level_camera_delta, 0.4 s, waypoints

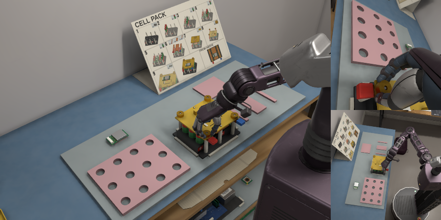R 96 742 758, -1 100 -1, -100 -1 -6, 16, tips 9 25 104, 21 50 104, 9 57 105, -8 36 47, -18 35 43. Base. Camera 1708, -3 65 76, 100 4 0

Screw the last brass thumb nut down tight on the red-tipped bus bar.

R500500500500500500538t503479500i500523501m500517500r500499504l500498504 B500500500
